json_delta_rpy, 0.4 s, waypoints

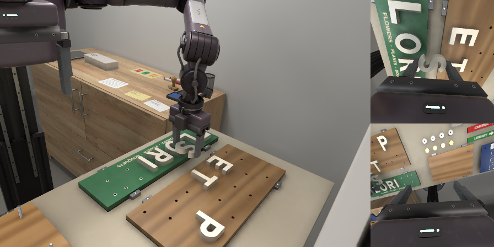R 434 -34 322, 0 0 -100, 0 -100 0, 110. L 380 355 62, 1 1 -100, 98 18 1, 69. Base. Camera 851 -98 479, -65 60 -46, 64 76 9

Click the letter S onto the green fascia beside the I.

{"right": {"position": {"x": 0.1, "y": -0.4, "z": -0.1}, "rotation": {"roll": 0.1, "pitch": -0.1, "yaw": 0.0}}, "left": {"position": {"x": -35.8, "y": -115.7, "z": -1.1}, "rotation": {"roll": -0.2, "pitch": 0.1, "yaw": 0.0}, "grip": 0.50}, "base": {"forward": -0.1, "left": -0.1, "turn_left": 0.0}}
